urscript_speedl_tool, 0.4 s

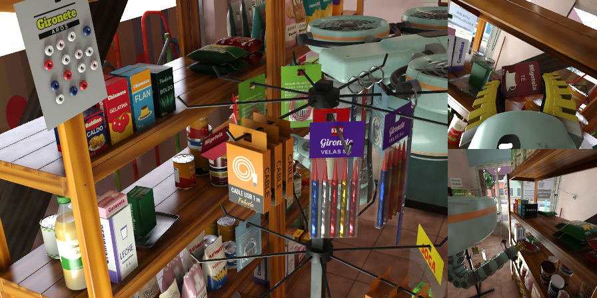R -4 650 1540, -99 -11 11, 16 -58 80, 55. Camera 898, -2 40 91, 100 5 0

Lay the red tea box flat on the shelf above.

speedl(in_tool([0.145, 0.091, -0.130, 0.20, 0.47, -0.49]), a=5)
rq_move(129)
